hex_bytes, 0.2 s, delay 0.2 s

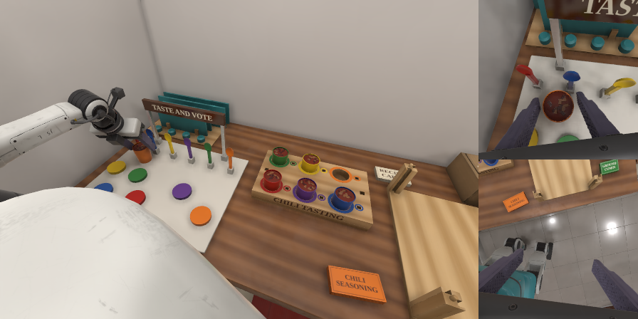R 340 141 -84, 0 100 0, 74 0 -68, 128. L -345 460 572, 2 87 50, 100 0 -5, 68. Base. Head 43 42. Camera 527, 0 67 74, 100 0 0

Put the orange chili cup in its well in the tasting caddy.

8008008008008008000008008008008008008009BD800800800800800
